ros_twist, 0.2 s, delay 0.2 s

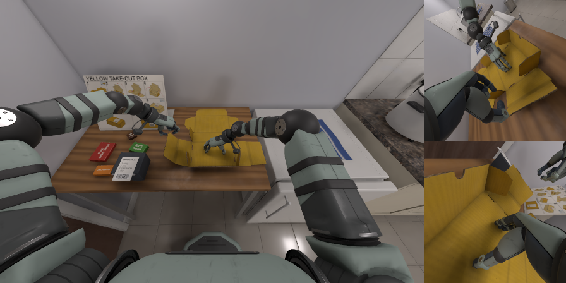R 547 -12 14, -1 3 -100, 12 99 3, 81, tips 13 -8 103, 17 86 105, 2 88 106, -11 90 102. L 559 195 140, 4 3 -100, -24 97 2, 14, tips 13 -19 91, 15 -55 91, 5 -37 57, -9 -35 51. Base. Head 0 52. Camera 125 3 633, 62 0 -78, 0 -100 0

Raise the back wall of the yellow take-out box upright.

right_twist: {linear: {x: 0.000, y: 0.000, z: 0.000}, angular: {x: 0.00, y: 0.00, z: 0.00}}
right_gripper: {position: 0.068}
right_thumb: {thumb_x: -0.006, thumb_y: 0.002, thumb_z: -0.003}
right_index: {index_x: 0.000, index_y: 0.000, index_z: 0.000}
right_middle: {middle_x: 0.003, middle_y: 0.004, middle_z: -0.005}
right_ring: {ring_x: 0.000, ring_y: 0.000, ring_z: 0.000}
left_twist: {linear: {x: 0.185, y: -0.115, z: -0.061}, angular: {x: 0.28, y: -0.29, z: -0.17}}
left_gripper: {position: 0.034}
left_thumb: {thumb_x: -0.002, thumb_y: 0.013, thumb_z: 0.007}
left_index: {index_x: -0.003, index_y: -0.021, index_z: 0.002}
left_middle: {middle_x: 0.000, middle_y: 0.000, middle_z: 0.000}
left_ring: {ring_x: 0.000, ring_y: 0.000, ring_z: 0.005}
cmd_vel: {linear: {x: 0.000, y: 0.000}, angular: {z: 0.00}}
head: {pan: 0.00, tilt: 0.00}
